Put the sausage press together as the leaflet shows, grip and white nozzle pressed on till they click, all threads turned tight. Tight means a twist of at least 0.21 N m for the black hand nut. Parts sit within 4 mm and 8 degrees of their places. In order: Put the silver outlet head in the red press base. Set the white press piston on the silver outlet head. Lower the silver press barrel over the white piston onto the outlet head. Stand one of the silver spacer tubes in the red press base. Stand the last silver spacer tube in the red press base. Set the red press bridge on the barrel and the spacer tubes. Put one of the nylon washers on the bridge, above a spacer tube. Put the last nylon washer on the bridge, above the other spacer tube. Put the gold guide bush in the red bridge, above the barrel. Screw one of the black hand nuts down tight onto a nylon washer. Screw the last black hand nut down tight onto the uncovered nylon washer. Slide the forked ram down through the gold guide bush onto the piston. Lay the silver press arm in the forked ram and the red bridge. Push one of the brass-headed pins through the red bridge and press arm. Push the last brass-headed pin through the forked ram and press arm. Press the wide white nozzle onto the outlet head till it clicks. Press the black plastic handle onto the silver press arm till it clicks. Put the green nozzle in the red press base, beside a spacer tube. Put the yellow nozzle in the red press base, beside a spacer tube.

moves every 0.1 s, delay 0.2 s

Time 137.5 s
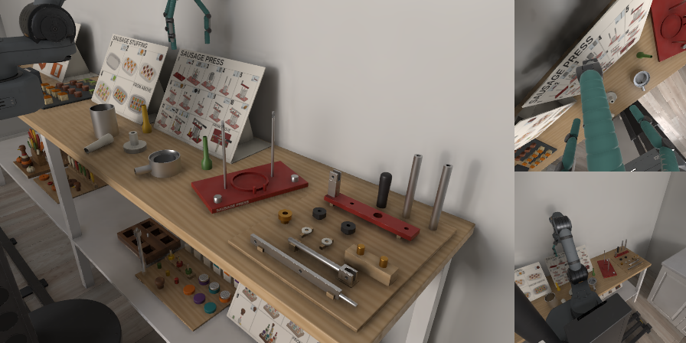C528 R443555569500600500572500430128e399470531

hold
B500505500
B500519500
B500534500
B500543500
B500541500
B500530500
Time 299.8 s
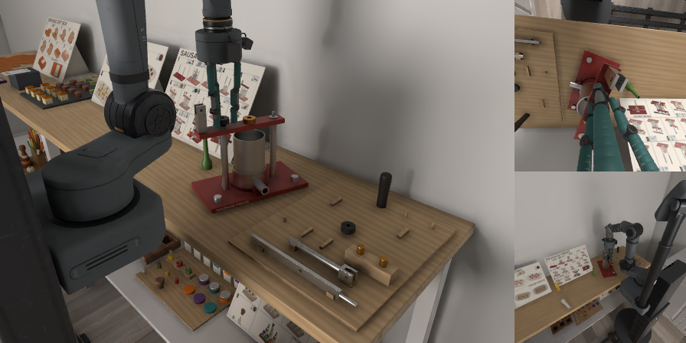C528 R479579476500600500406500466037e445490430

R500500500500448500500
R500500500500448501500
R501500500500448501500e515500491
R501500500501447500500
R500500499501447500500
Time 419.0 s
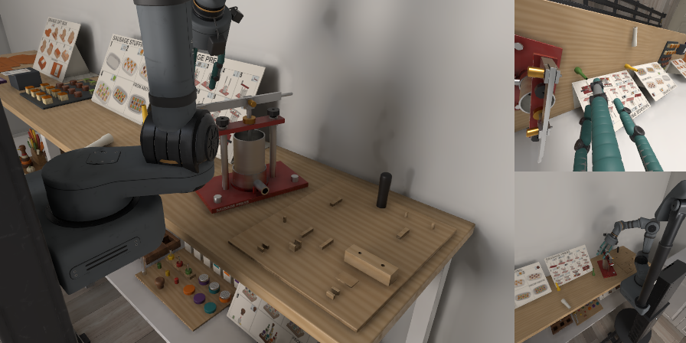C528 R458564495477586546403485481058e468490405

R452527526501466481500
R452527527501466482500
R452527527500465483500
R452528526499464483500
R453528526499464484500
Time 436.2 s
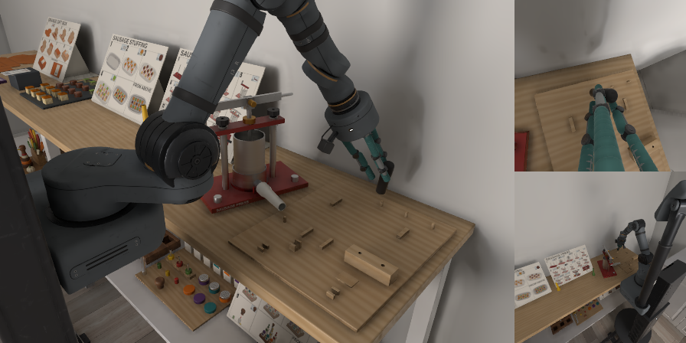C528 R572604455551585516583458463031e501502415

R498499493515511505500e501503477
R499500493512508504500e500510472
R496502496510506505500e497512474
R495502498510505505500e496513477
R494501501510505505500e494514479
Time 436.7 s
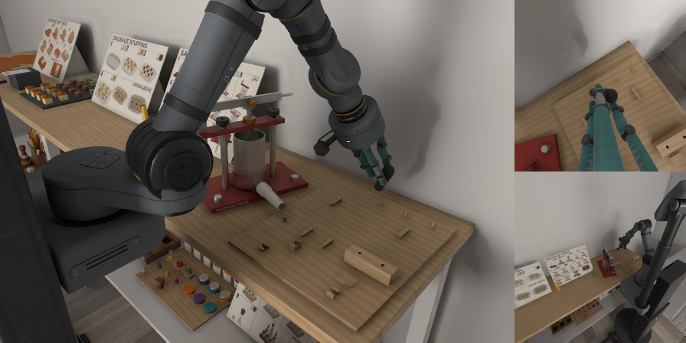C528 R571604452547583530576480438031e501504403

R494500500510505505500
R495499498509505504500
R495500497512507506500
R494501495519512512500
R493500492526516517500e494519471
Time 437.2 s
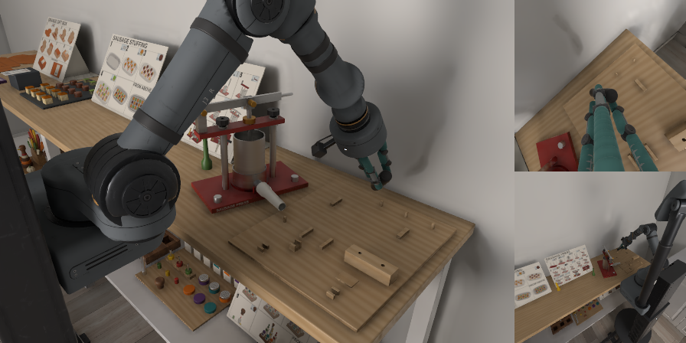C528 R568604451543581540569499428031e497510393

R492500490529518522500e505514473
R493503490530518525500e511512474
R494507490529517526500e520509478
R494510490526515525500e528510483
R495511492519511521500e527508489
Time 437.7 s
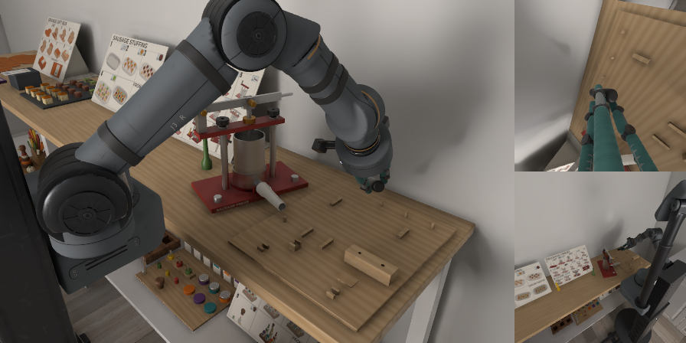C528 R565605446531569565534556424031e501518380

R496511495513507515500e521508493
R496511497508505511500e516511496
R497512497506504509500e516510498
R498512497505503507500
R499513498504502506500
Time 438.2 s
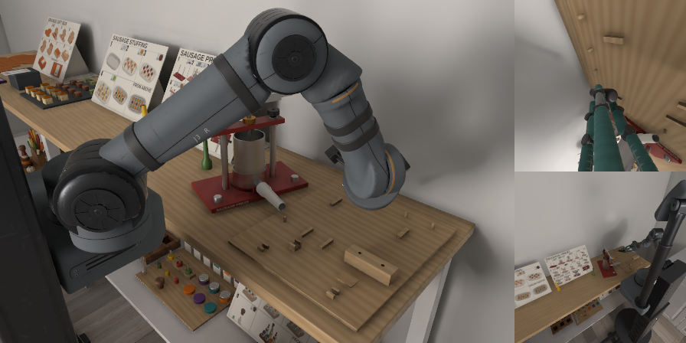C528 R563611442523557579500581441031e512523376

R498512498503501505500
R498512498503501504500e512510499
R499513499502501503500e513509501
R500513500501501502500e508508501
R500512500e505508501
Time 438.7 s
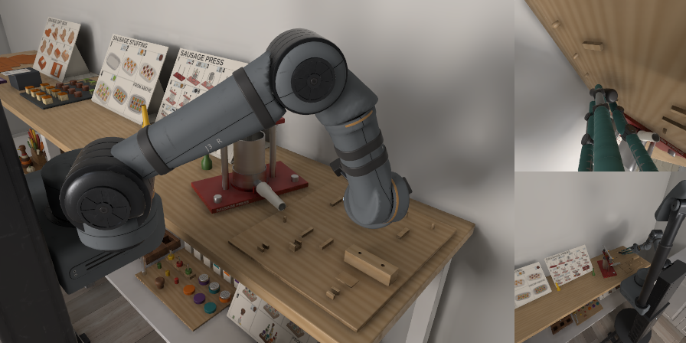C528 R562618441520554582490584447031e518529375

R499510499e505507501
R500506500
R500502500500500500510
hold
hold
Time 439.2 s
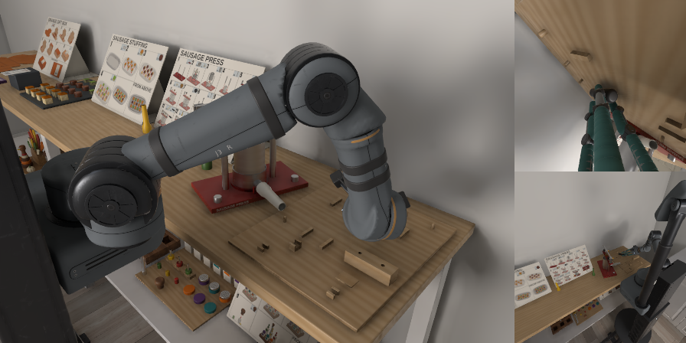C528 R562623441520553582489585448031e520532375

hold
R500500500
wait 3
R500499499
R498494491
R496489484500500501518
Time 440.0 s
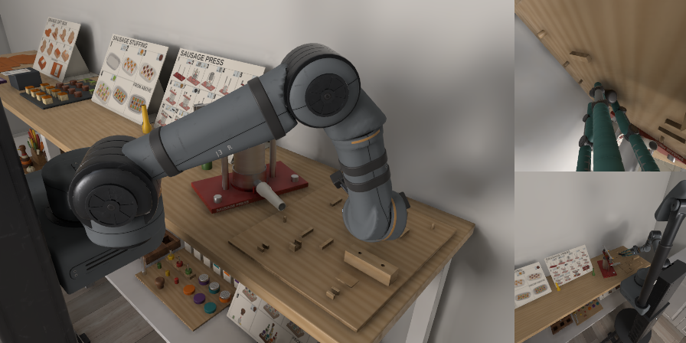C528 R562623441519554582489584448041e520532375

R496487483499502503500
R496490488497504507500
R498492495493510516500
R499493501488516524500
R500494505486520525500
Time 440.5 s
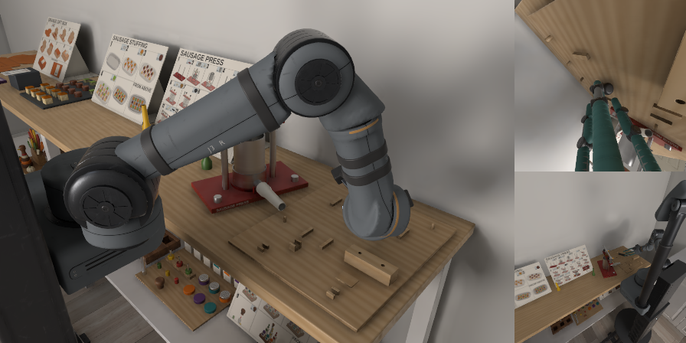C528 R560618434519558579479581446056e516523373

R501496506486522523500
R501497507487522522500
R502497508486523521500e499478541
R501497509485525519500e499481548
R500498511484526518500e497486551
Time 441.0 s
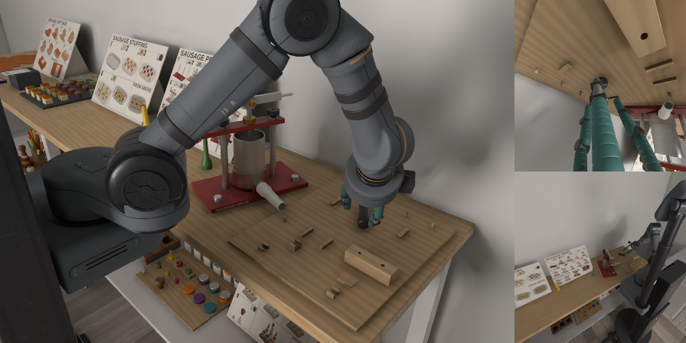C528 R560615436513582556428547449059e514508390

R500498510483528516500e496493553
R501498508482529515500e496499554
R501500509480531513500e496505553
R502501509478534511500e499511551
R502503507481529507500
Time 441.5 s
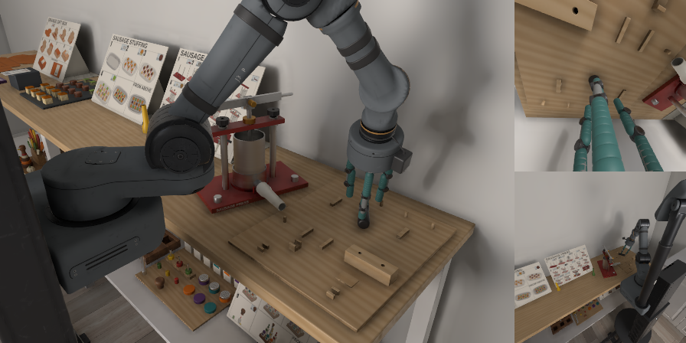C528 R560614441504598521400506492059e512506416

R501506504486520503500
R501506502492511501500
hold
R500500500499500500500
hold
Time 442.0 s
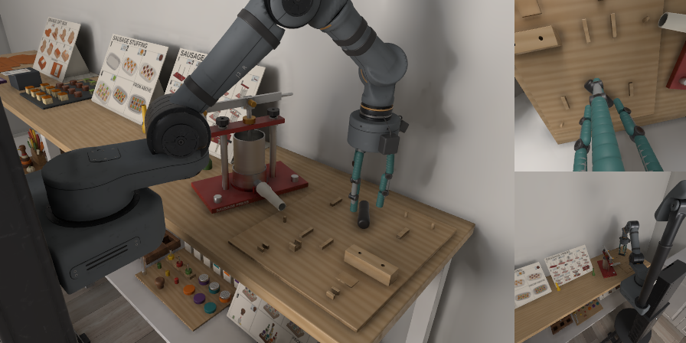C528 R561616443500600499403500525059e514511429

hold
R500507500
R500517500500501500500
R500522500
R500521500500500500460
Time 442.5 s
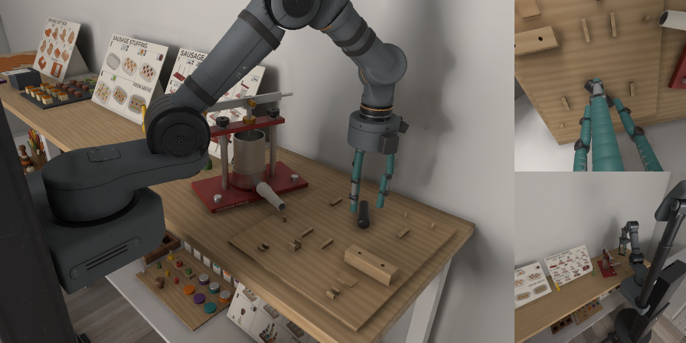C528 R561618443500600498403500525059e515512430

R500514499500500500460
R499506499500500500460
R499502500500500500460
R500500500500500500460
R500500500500500500461
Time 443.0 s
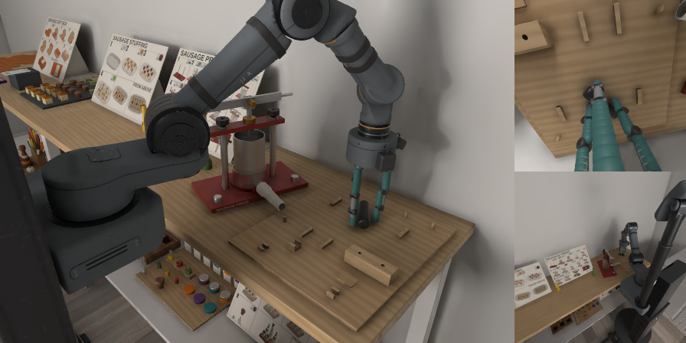C528 R561626443499600498403500526042e518515430

hold
R500500500
hold
hold
hold
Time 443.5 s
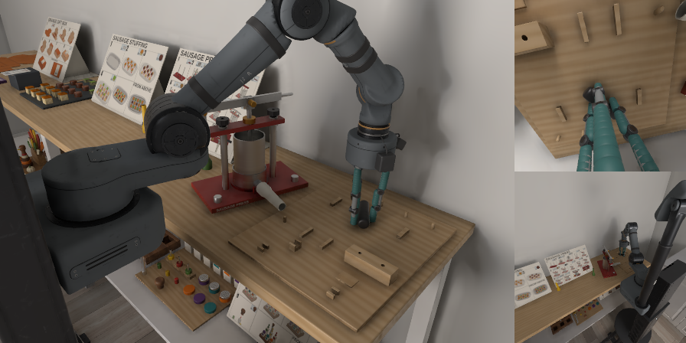C528 R561626443499600498403500526037e518515430

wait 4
R500493500
R500483500
R497475503501496500500
R494472507502489501500
R487471513504479503500
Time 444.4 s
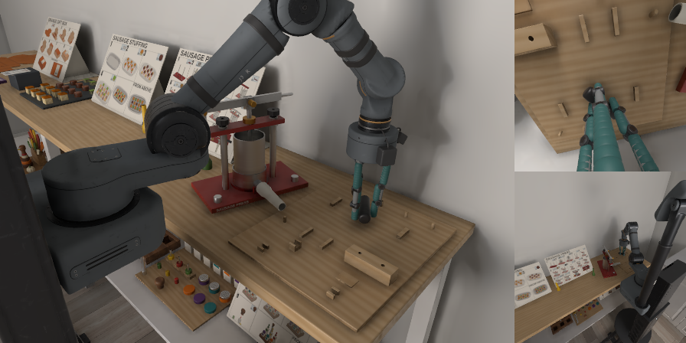C528 R560620444500600499403500523037e515512430

R481470520507469503500
R477470525510462502500
R476472527511460502500
R478473529512460501500
R481474531513460500500
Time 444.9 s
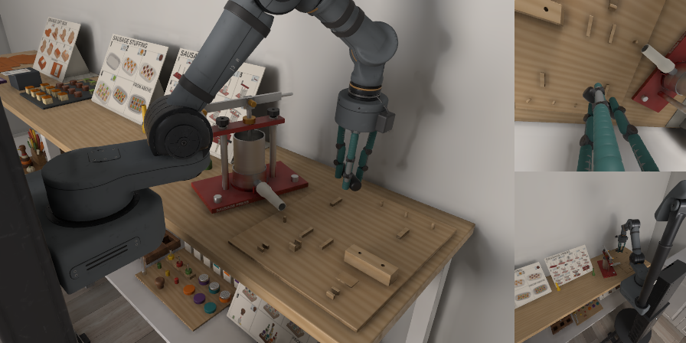C528 R549602456493599512409499458037e506504427

R485474534513460498500
R488474538514460496500
R491474543514461495500
R495474546515462494500
R498474548516462493500
